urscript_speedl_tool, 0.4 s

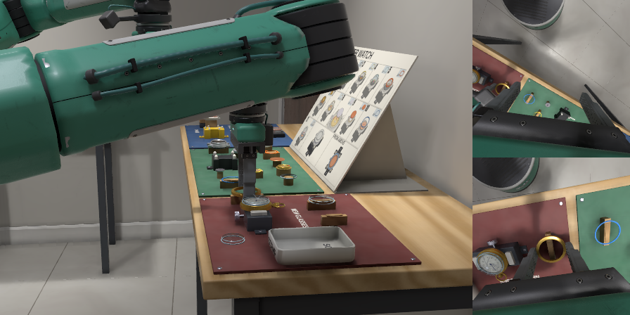R 19 297 1029, 0 100 0, -13 0 99, 53. L -154 145 1119, 0 100 0, -49 0 87, 110. Camera 329, 0 23 97, 100 0 0

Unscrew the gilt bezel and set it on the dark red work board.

speedl(in_tool([0.002, 0.000, 0.006, 0.00, 0.00, 0.00]), a=5) # right
rq_move(156) # right
speedl(in_tool([0.000, 0.000, 0.000, 0.00, 0.00, 0.00]), a=5) # left
rq_move(0) # left
